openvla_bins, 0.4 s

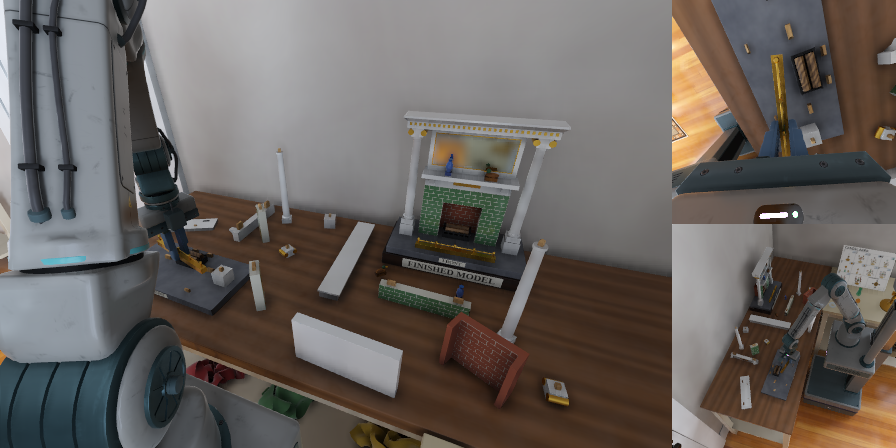R -345 61 709, 3 86 52, 61 -42 67, 13. Base. Camera 525, -2 -85 -52

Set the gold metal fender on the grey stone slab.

92 156 146 127 92 107 0 128 128 128
